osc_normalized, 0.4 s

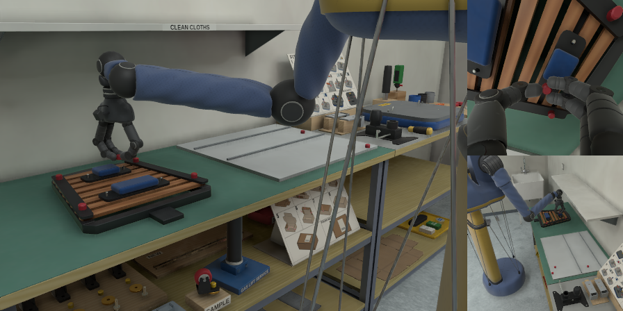R 769 -269 837, -1 0 -100, 99 -14 -1, 6, tips 0 -16 158, 15 12 159, -15 13 160. Base. Camera 82 763 1199, 30 -91 -28, -95 -32 0

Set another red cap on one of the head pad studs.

[0.310, 0.288, -0.029, 0.000, 0.000, 0.000, 1.00, 0.000, 0.000, 0.000, 0.000, 0.000, 0.000, 0.000, 0.000, 0.000, 0.000, 0.000, 0.000]
